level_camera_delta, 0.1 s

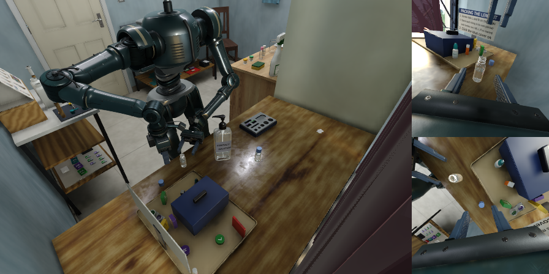R -190 580 578, 0 100 1, 40 1 -92, 50. L -127 694 720, -28 14 -95, -96 0 28, 62. Base. Camera 744, -3 65 76, 100 5 0

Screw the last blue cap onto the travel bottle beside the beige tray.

R464533490500481500500 L500500500 B500500500
